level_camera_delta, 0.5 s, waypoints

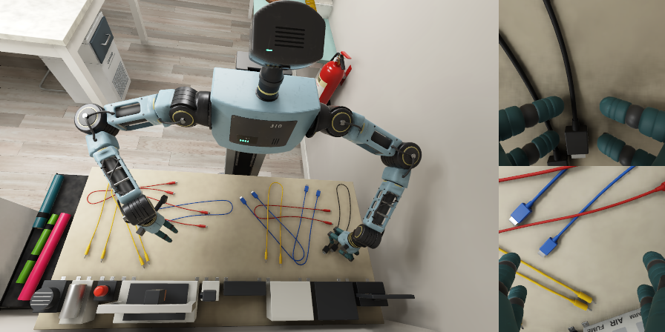R -228 883 182, 0 100 -1, 90 0 -44, 112, tips 19 -66 131, 19 66 131, -19 66 131, -19 -66 131. L 520 985 146, 1 100 0, 60 0 -80, 27, tips 19 21 109, 19 -22 109, -19 -28 113, -19 21 109. Base. Camera 984, 11 88 46, 99 -13 0

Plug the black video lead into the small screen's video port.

R500500499t500500500i500500500m500500500r500500500 L500509499500500499501t500499500i500500500m500509495r500500500 B500500500
